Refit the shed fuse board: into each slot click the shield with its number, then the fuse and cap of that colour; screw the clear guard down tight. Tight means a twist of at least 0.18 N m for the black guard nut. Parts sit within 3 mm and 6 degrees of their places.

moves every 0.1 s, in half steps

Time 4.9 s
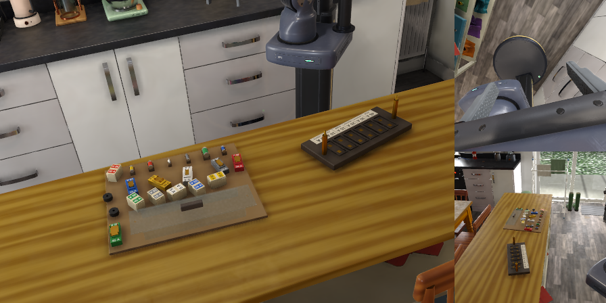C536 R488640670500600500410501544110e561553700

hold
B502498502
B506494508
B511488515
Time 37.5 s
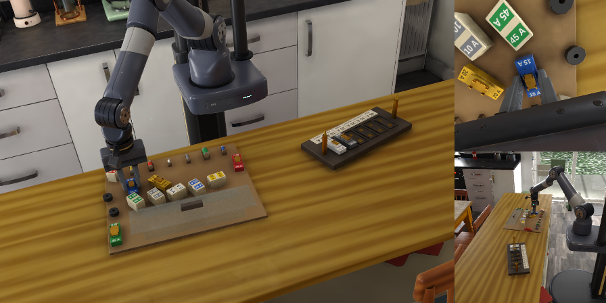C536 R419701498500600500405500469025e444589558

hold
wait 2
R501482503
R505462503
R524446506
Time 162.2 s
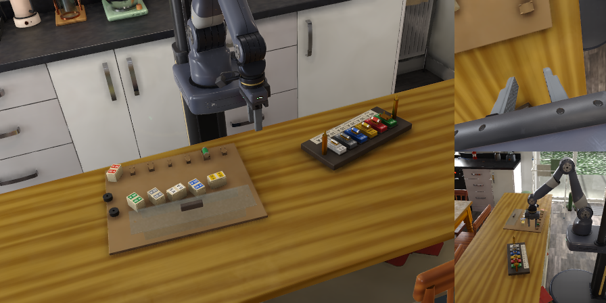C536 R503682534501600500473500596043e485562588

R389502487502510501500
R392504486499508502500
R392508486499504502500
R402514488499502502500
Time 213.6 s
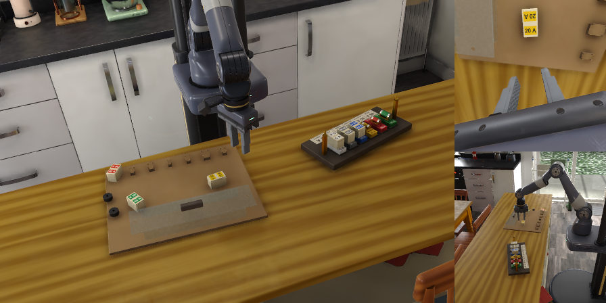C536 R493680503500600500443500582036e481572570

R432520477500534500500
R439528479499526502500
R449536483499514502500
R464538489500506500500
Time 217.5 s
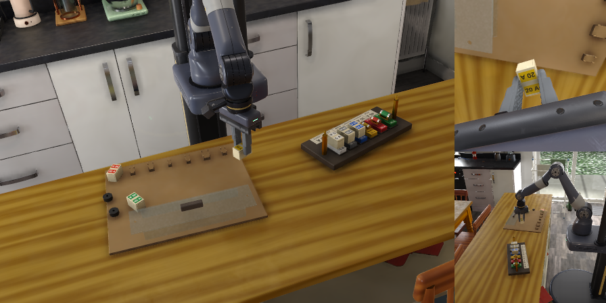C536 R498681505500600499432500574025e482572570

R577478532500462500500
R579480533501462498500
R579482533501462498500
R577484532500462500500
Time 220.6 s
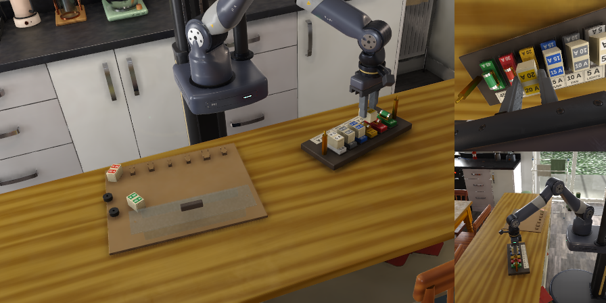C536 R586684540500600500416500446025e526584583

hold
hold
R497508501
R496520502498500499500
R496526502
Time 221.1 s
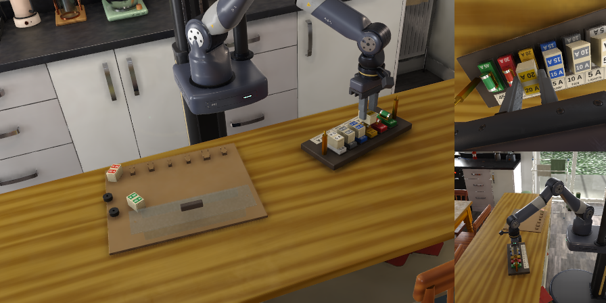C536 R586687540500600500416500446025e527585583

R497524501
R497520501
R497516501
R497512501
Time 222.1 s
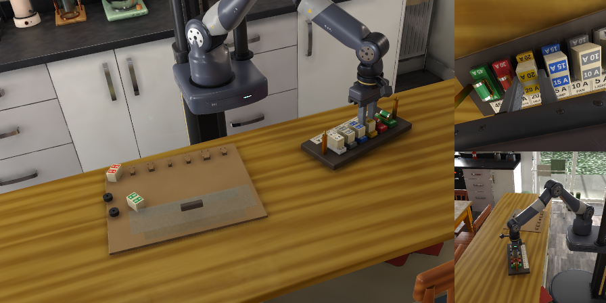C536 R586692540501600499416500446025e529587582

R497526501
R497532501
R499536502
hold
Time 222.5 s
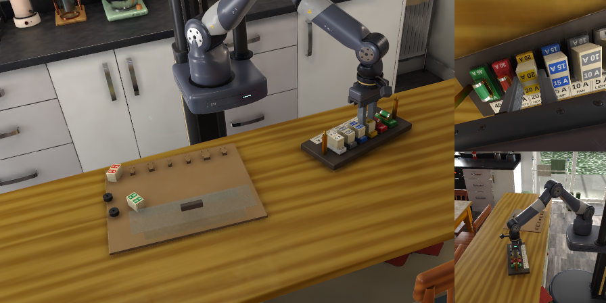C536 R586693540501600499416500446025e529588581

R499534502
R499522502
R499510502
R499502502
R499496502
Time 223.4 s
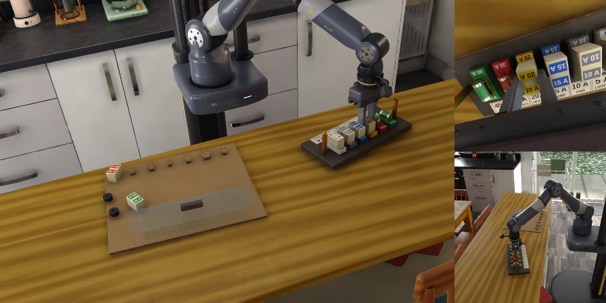C536 R586693540501600499416500446026e529587582

R499494502498500499505
hold
hold
R497488501
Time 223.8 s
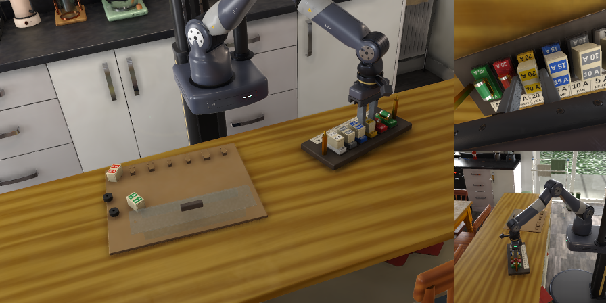C536 R586692540501600499416500446030e528587582

R496472502
R484462499
R460462495
R432468491
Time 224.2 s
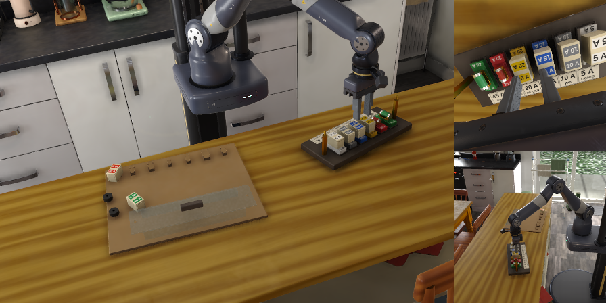C536 R580684540501600499416500446030e524582584

R409476486500504500500
R397486485502506501500
R390492485502508501500
R390496485500512500500
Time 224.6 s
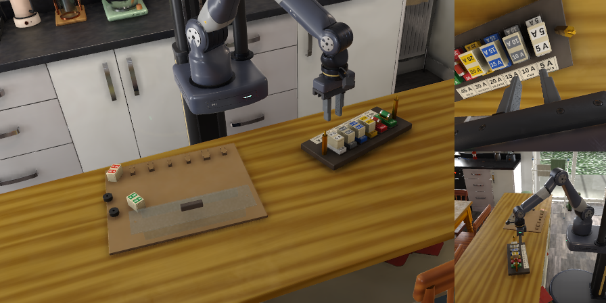C536 R558682536501600499413501450030e512573584

R390498485499514502500
R388500484499514502506
R390500485500516500500
R390500485502518501500
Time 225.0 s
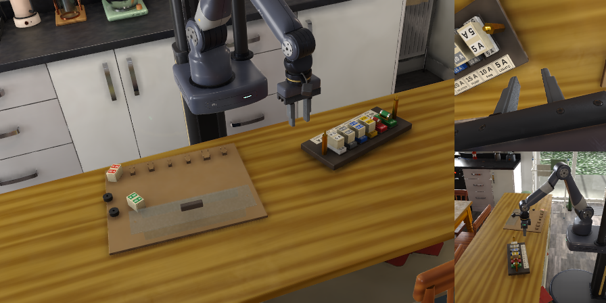C536 R534682533501600499408501461036e499567585

R391500484501518503500
R388502484499520502500
R390502485500522500500
R391500484500522500500
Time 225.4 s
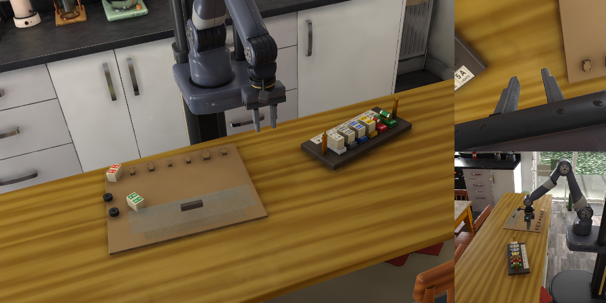C536 R510683529501600500403501476036e488564584

R391500484499522502500
R390500485499522502500
R392500486502522501500
R390502485502522501500
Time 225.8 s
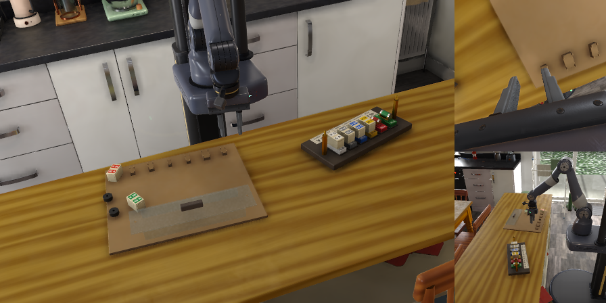C536 R486683526501600500400501493036e478563583

R391502484499520502500
R391502484499520502500
R390502485501520503500
R390500485502518501500
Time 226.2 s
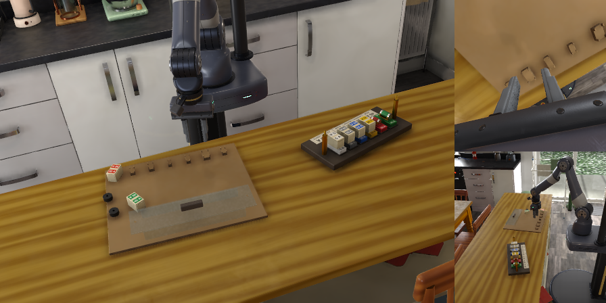C536 R462683522500600500400500508036e468564581

R393500485500516500500
R393502485499516502500
R393502485499514502500
R392504486499512502500
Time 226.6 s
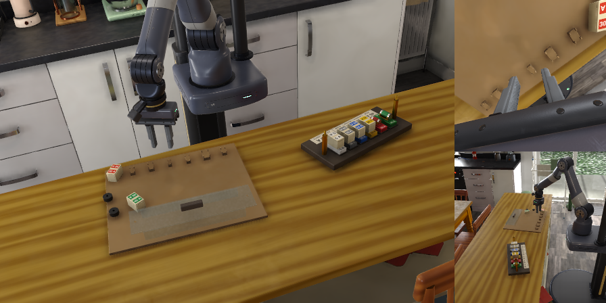C536 R438684518500600499402500519036e458567578

R392504486502510501500
R395506486502508501500
R395510486
R405516488499502502500
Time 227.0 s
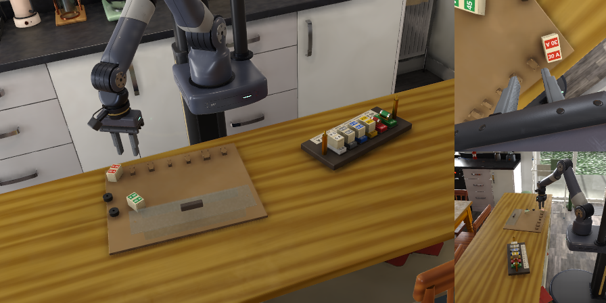C536 R414686515500600500403500524036e446573573

R423522490
R445524493
R469524496
R488518500
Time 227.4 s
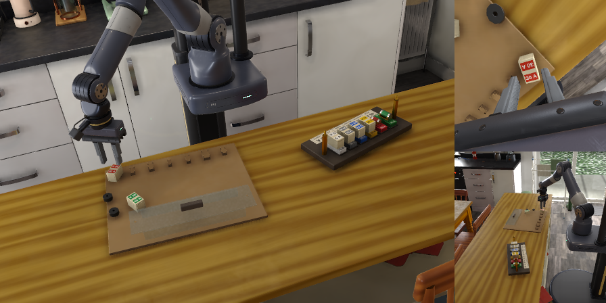C536 R404691513500600500403500524036e438579570

hold
R502502501
hold
hold
hold
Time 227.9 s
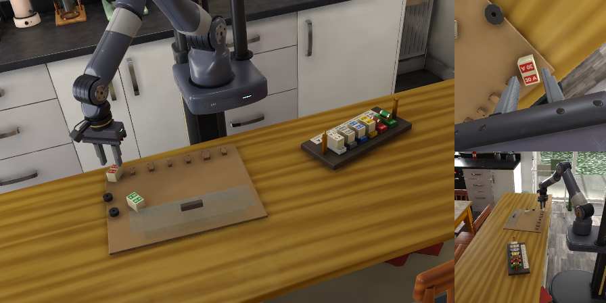C536 R404692513500600500403500524036e438580569

hold
R503498502
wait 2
R502500501
hold
R502502501
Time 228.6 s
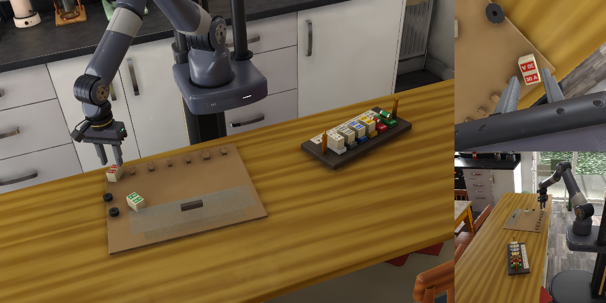C536 R404692514500600500403500524036e438580569

R502512501
R503522499
R501526498
R500524500
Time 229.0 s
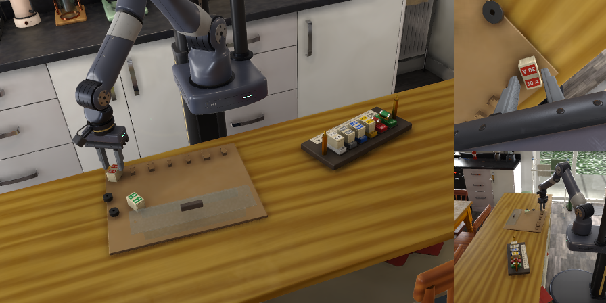C536 R405696513500600500403500524036e437582567

R501520503
R502514501
R500508500
hold
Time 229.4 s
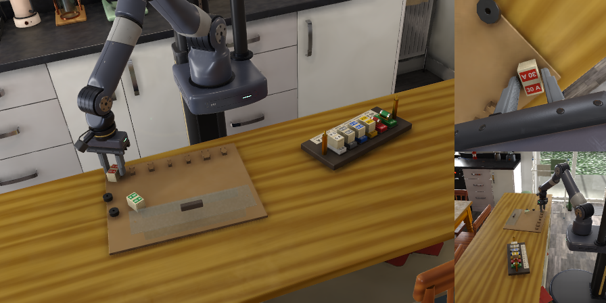C536 R405700513500600500403500524036e436584566

hold
R501500503500500500464
hold
hold
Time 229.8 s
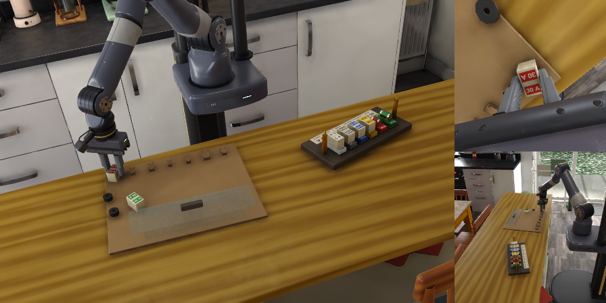C536 R405700513500600500403500524026e436584566

R502498501
hold
hold
R502480501
R511464502
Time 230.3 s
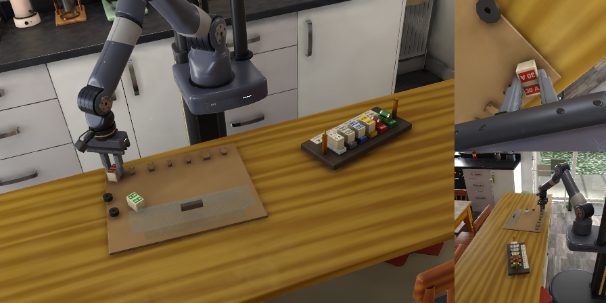C536 R405699513500600500403500524025e437583566

R539460506
R568464513
R590470516500496500500
R603476518500494500500
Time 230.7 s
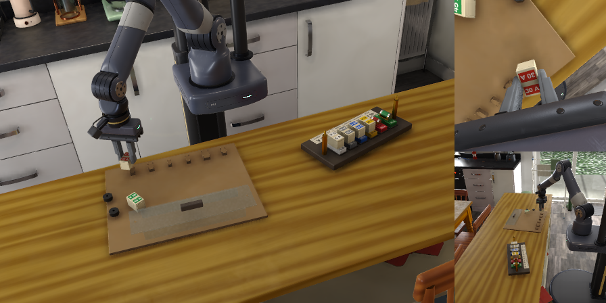C536 R418691515499600500403499523025e445575571

R609482519501492498500
R609486519501490498500
R611488520501488498500
R611490520498486499500
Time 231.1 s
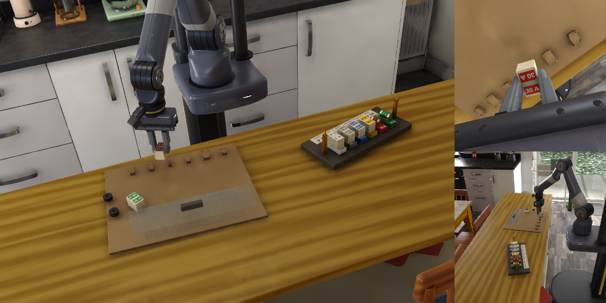C536 R442688520499600500401499516025e458568576

R608490518498484499500
R609490519501482498500
R609490519501482498500
R609492519501482498500
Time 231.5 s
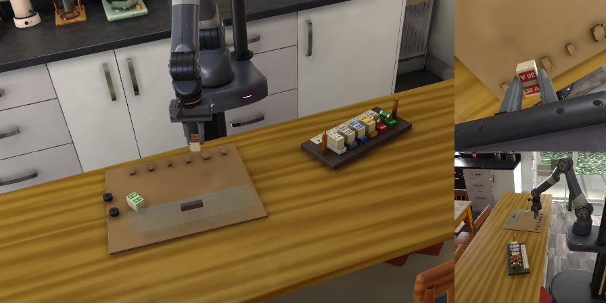C536 R466686524499600500400499503025e469565580

R609490519498480499500
R609490519498478499500
R609490519501478498500
R611492520501478498500
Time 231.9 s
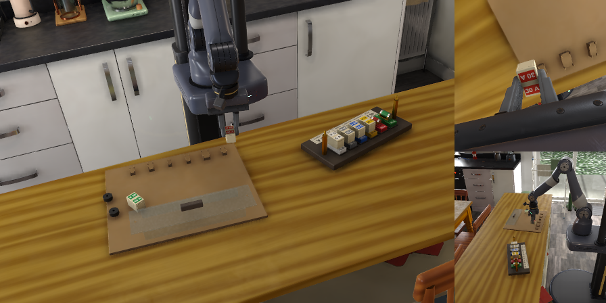C536 R490684528499600500401499487025e480563584

R611492518501478498500
R611490518501480498500
R609490519501480498500
R609490519499480497500
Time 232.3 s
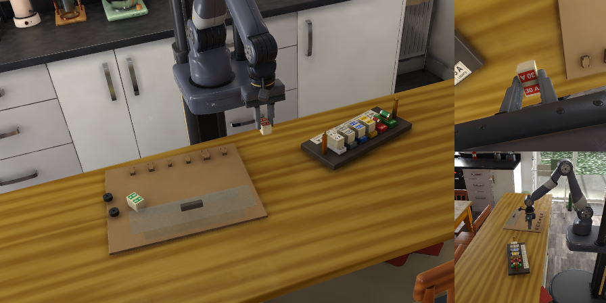C536 R515682532499600500404499471025e490564586

R609490519499480497500
R608492518500482500500
R608492518500482500500
R608490518501484498500
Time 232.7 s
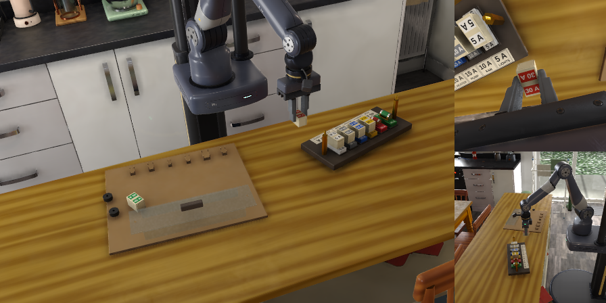C536 R539680536499600500409499458025e500567587

R607490520501486498500
R607492520499486497500
R607492520499488497500
R609492519500492500500
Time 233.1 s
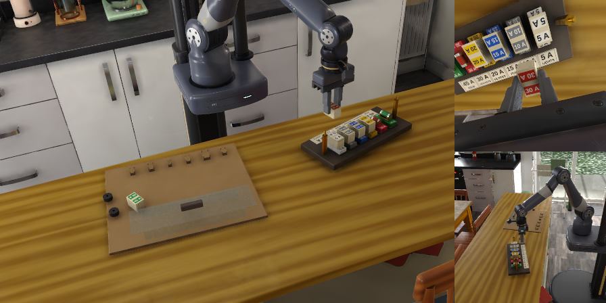C536 R563678541500600500414500449025e512572587

R608496518500494500500
R605500519499494497500
R593506518
R578514516
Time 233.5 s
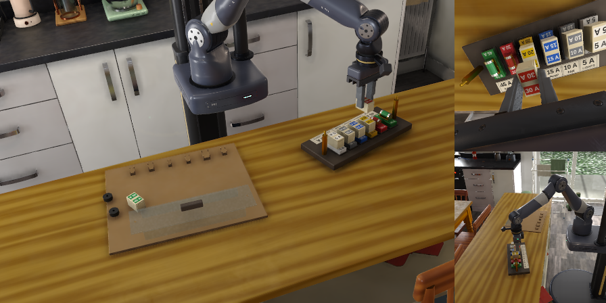C536 R587679545500600500416500445025e525581587

R553522511
R527524506500500500500
R508518503
R499510502
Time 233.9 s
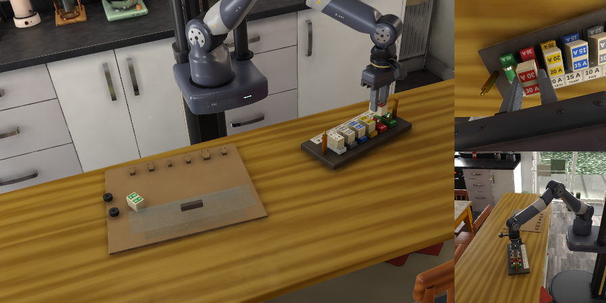C536 R595684546500600500416500445025e531587586

R497502501
hold
hold
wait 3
R494496501
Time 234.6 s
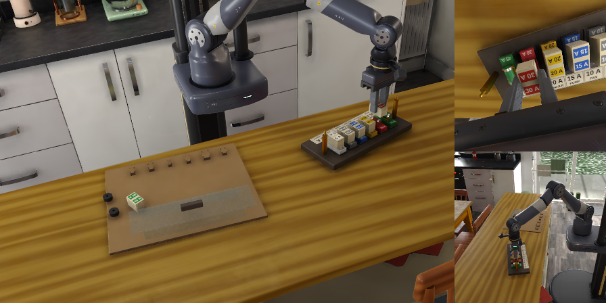C536 R595684546500600500416500445025e531587586

R493496500
hold
hold
hold
R499510502
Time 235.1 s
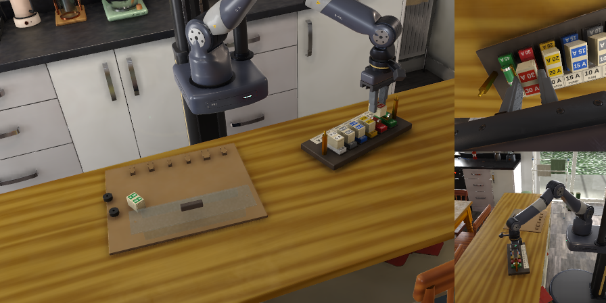C536 R594684546500600500416500445025e531587586

R498522503
R498528503
R497524501
R497520501
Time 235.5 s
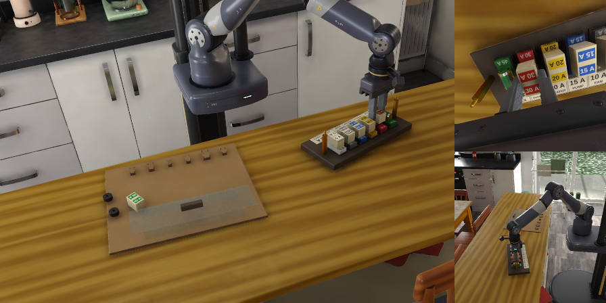C536 R594690546500600500416500445025e532589585

R497516501
R497512501
R497508501
hold
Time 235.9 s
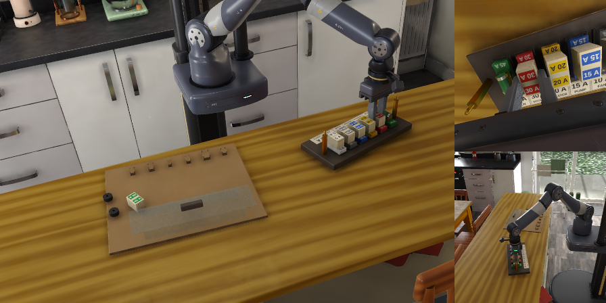C536 R594692546500600500416500445025e533590585

hold
R499514502
R499526502
R499534502
R498538503
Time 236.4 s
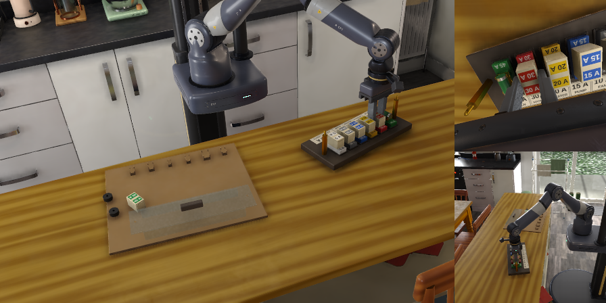C536 R594693546500600500416500445025e534591584

R498538503500500500500
R498536503
R498524503
R498512503
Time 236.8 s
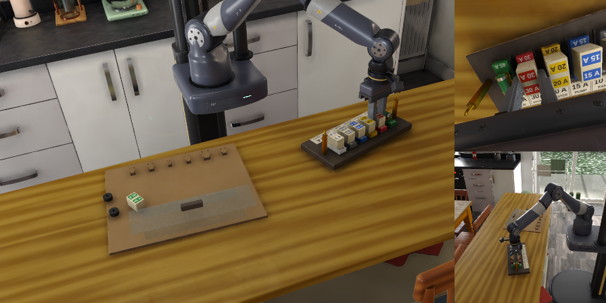C536 R594693546500600500416500445025e533591584

R498504503
R498496503
R498494503
hold
hold
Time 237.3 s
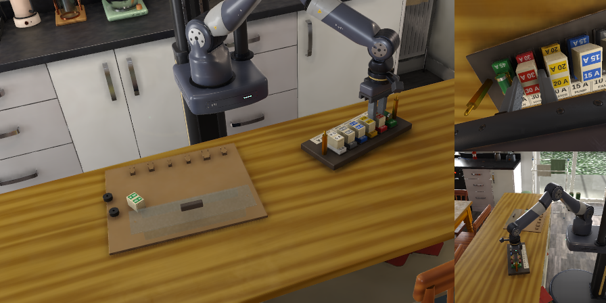C536 R594693546500600500416500445025e533590584

R499494502500500500510
R499494502500500500505
hold
hold
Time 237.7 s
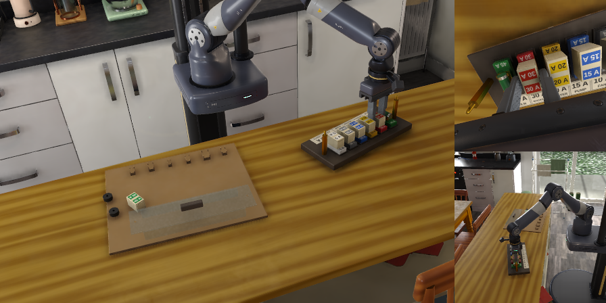C536 R594692546500600500416500445030e533590585

R497490501
R496472502
R485460497
R464460489
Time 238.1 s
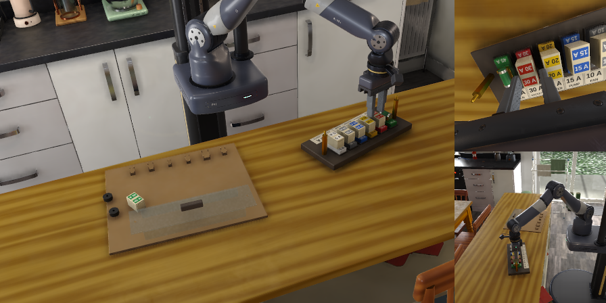C536 R592686545500600500416500445030e531587585

R439470477
R414478467500498500500
R402486464
R398492462
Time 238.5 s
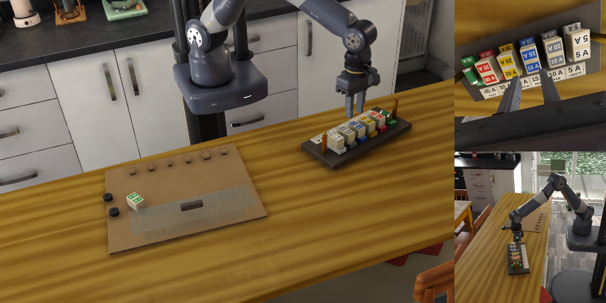C536 R574682538500600500417500445030e520579584

R398496462500498500500
R397498461
R398498462500496500506
R397500464
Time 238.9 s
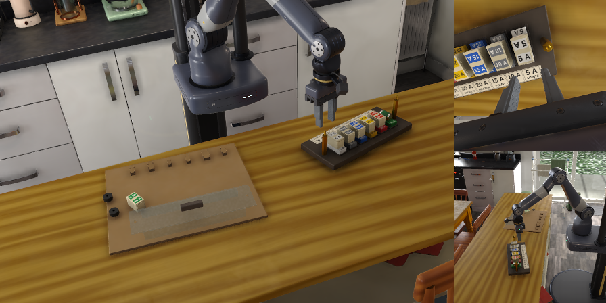C536 R551682529501600500418501443036e509573581

R395500462499496502500
R397500461501496503500
R397500461501496503500
R398500462499496502500
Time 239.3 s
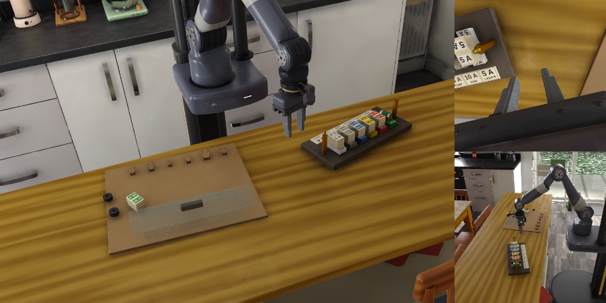C536 R529682521500600500420500440036e498571578

R397500464500496500500
R397502464500496500500
R397502461499496502500
R398500462499496502500
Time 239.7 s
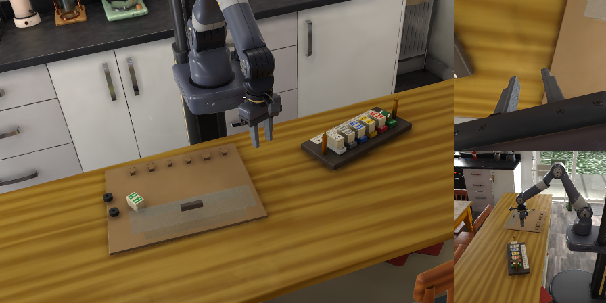C536 R507683512500600500422500438036e488570574

R398500462500496500500
R397500464500496500500
R397502464499496502500
R398502462499496502500
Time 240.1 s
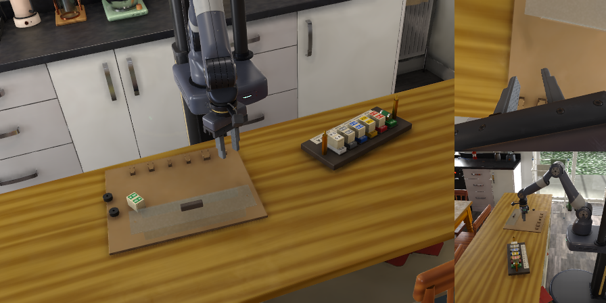C536 R484683503501600500424500435036e478572569

R398500462499496502500
R397500464499496502500
R397500464500496500500
R398502462
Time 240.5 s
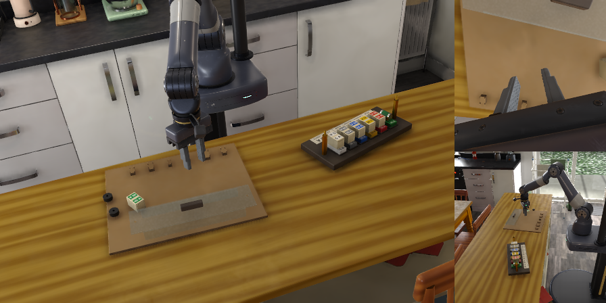C536 R462684495501600500426501433036e468576564

R398504462499498502500
R400504463
R400506463499498502500
R400510466
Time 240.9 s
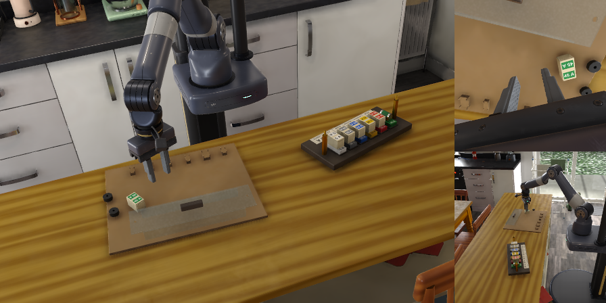C536 R439685486500600500427500432036e457583558

R413516469
R428520474
R447524482
R472524491
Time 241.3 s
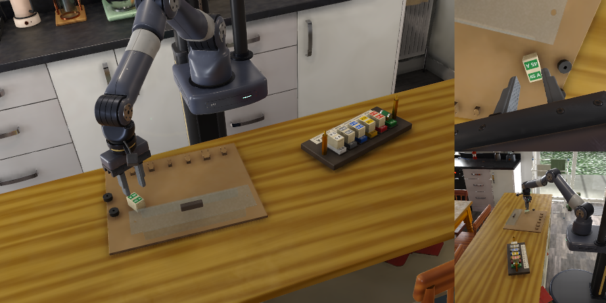C536 R425690481500600500427500432036e448593553

R491518496
hold
hold
R501498503
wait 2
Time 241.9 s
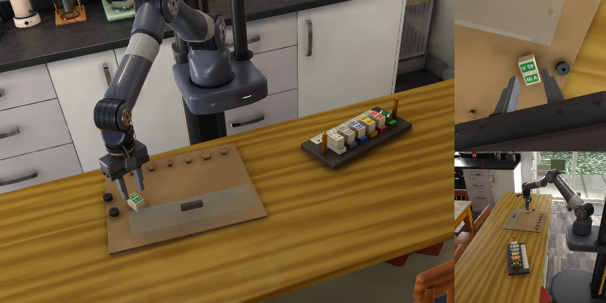C536 R424692480500600500427500432036e448595552

hold
R503498502
hold
hold
hold
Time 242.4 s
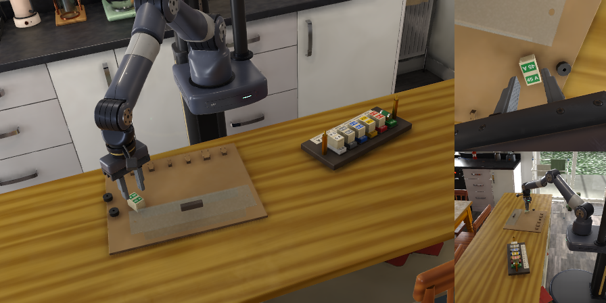C536 R425692480500600500427500432036e448595552

R501510503
R499522502
R500528500
R500526500
